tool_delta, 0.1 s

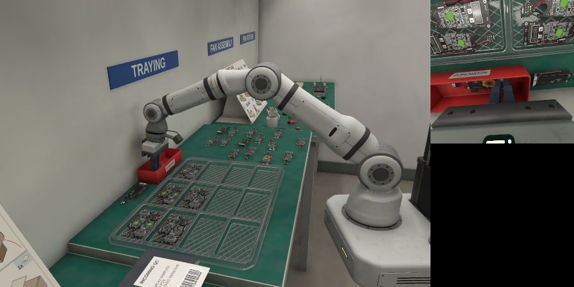R -234 506 1086, -14 99 4, -32 0 -95, 6. Base. Camera 1410, -1 35 94, 100 3 0

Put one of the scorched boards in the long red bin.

R500499500500500500513 B500500500
